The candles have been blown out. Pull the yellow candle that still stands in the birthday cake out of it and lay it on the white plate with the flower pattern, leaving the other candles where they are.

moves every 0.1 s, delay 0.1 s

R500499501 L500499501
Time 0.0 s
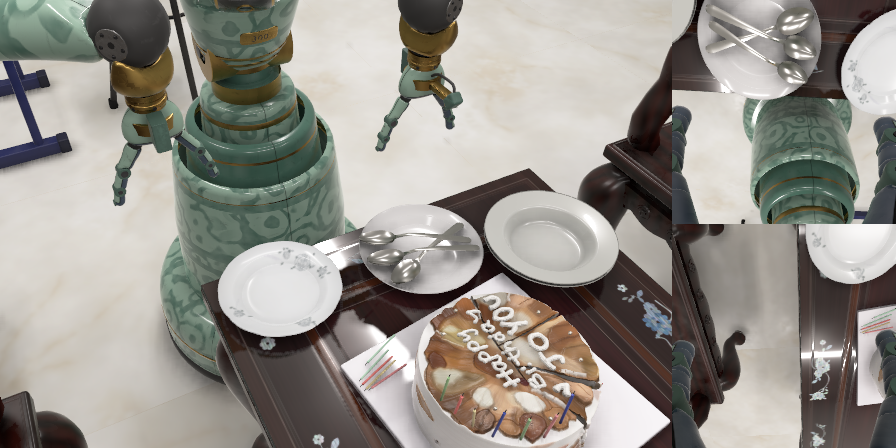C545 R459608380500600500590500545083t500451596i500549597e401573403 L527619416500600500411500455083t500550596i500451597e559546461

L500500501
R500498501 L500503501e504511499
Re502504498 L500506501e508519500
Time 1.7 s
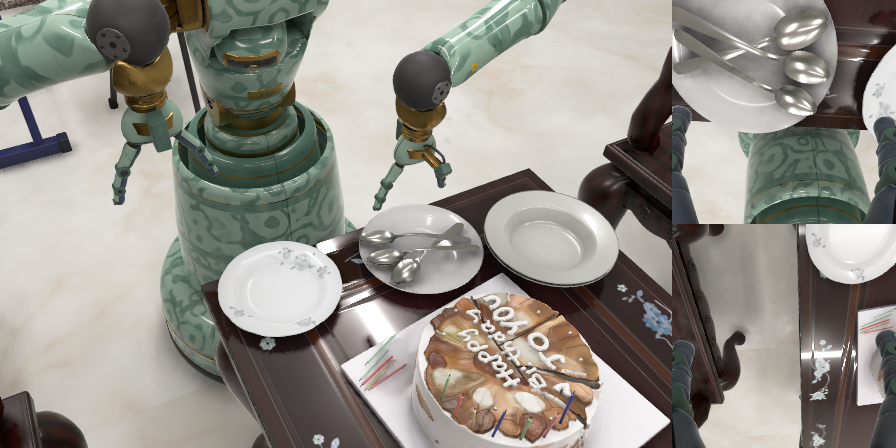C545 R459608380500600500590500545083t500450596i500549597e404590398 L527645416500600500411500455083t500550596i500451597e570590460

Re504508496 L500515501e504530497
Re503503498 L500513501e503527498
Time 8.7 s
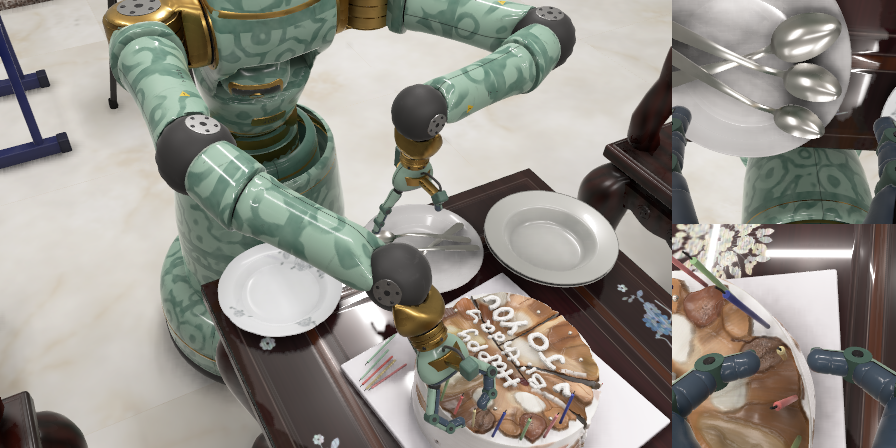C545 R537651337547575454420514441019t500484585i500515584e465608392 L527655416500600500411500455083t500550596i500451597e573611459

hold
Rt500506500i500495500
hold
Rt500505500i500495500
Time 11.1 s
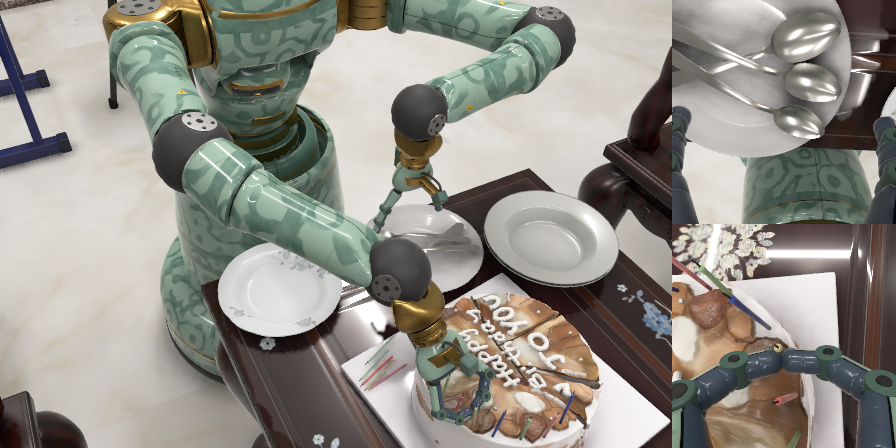C545 R537650337547575454420514441000t500494585i500504585e464607392 L527655416500600500411500455083t500550596i500451597e573611459

R498495501t500504497i500493495
R498495501i500494496
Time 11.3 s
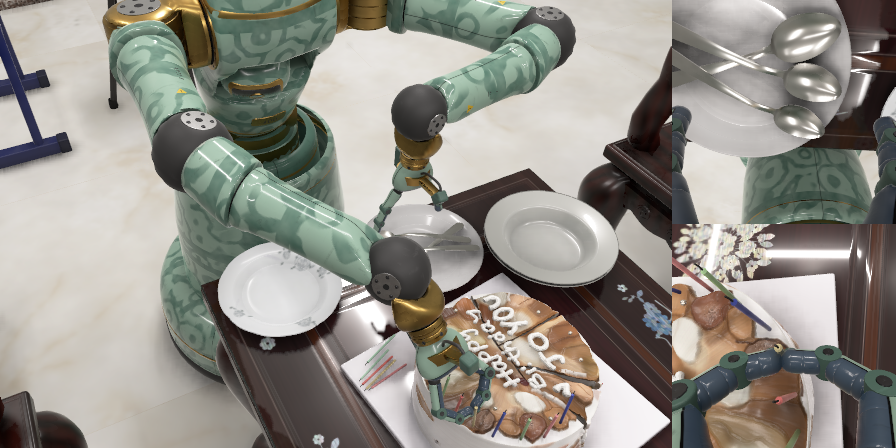C545 R537649337547575454420514441000t500494585i500504585e464606391 L527655416500600500411500455083t500550596i500451597e573611459

R498495501i500493495
R498494501
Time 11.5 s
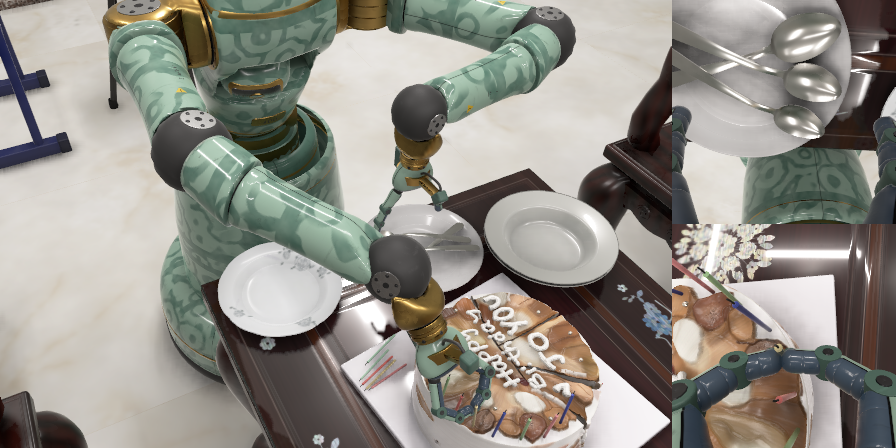C545 R537648337547575454420514441000t500494585i500504585e464606391 L527655416500600500411500455083t500550596i500451597e573611459

R498493501t500505496i500492494
R498491502t500504497i500494496
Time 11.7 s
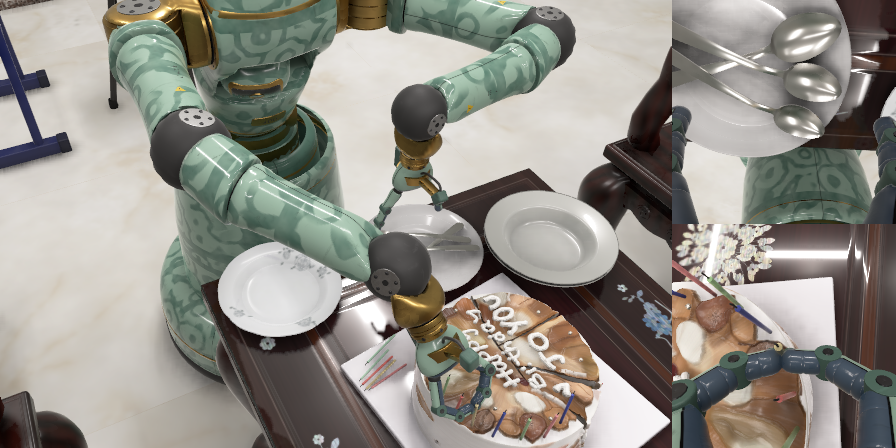C545 R537647337547575454420514441000t500494585i500504585e464606391 L527655416500600500411500455083t500550596i500451597e573611459

R498490502
R498488503
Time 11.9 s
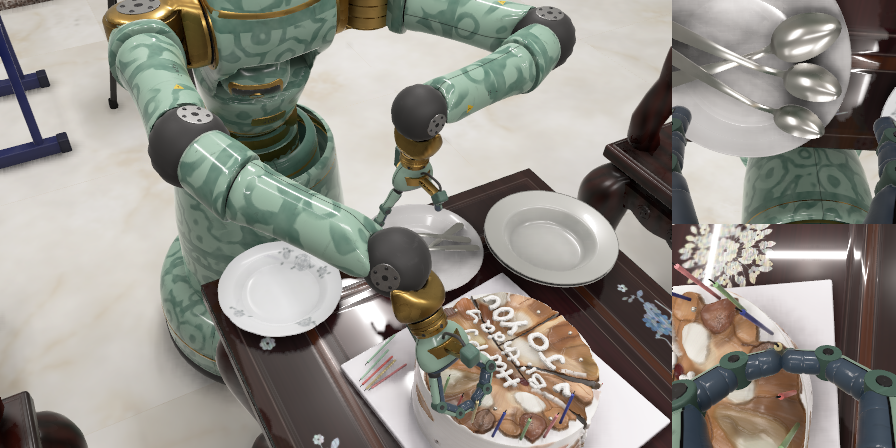C545 R537645337547575454420514441000t500494585i500504585e463605391 L527655416500600500411500455083t500550596i500451597e573611459

R498485503
R498482503
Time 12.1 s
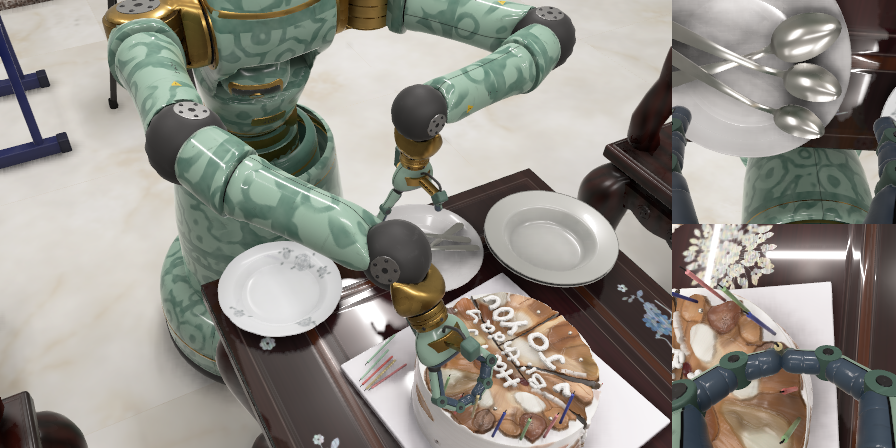C545 R537643337547575454420514441000t500494585i500504585e463603391 L527655416500600500411500455083t500550596i500451597e573611459

R498481503
R497483503
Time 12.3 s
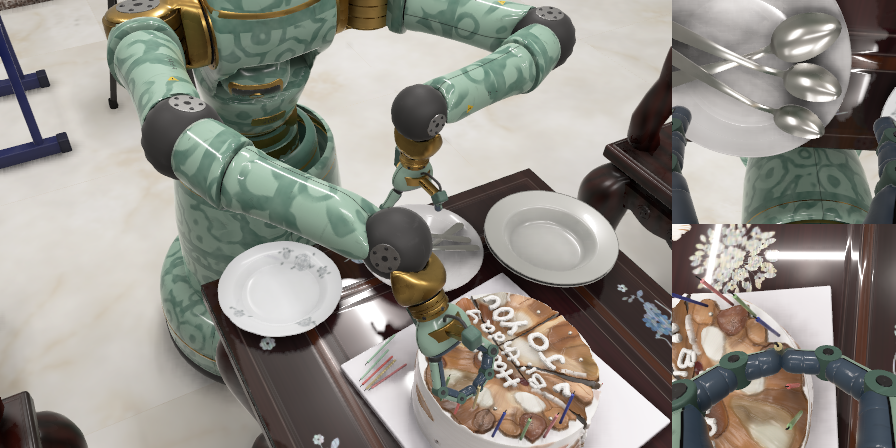C545 R536639338547575454420514441000t500494585i500504585e462602391 L527655416500600500411500455083t500550596i500451597e573611459

R497486502
R498491501
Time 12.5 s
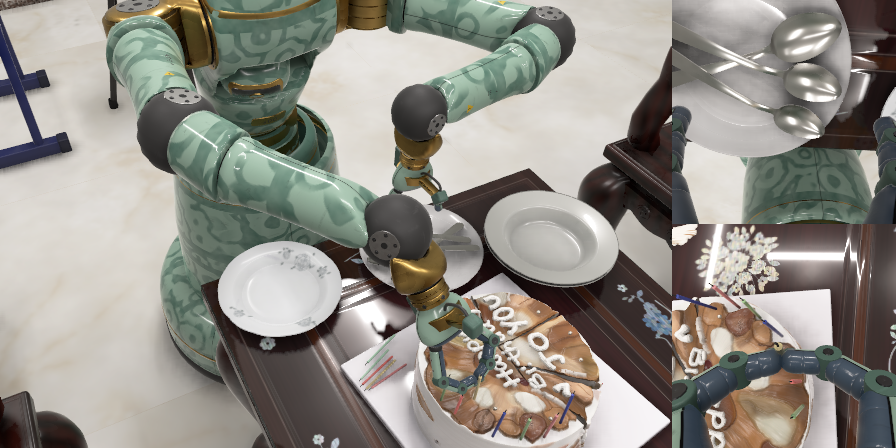C545 R536635338547575454420514441000t500494585i500504585e462600391 L527655416500600500411500455083t500550596i500451597e573611459

hold
R499498502
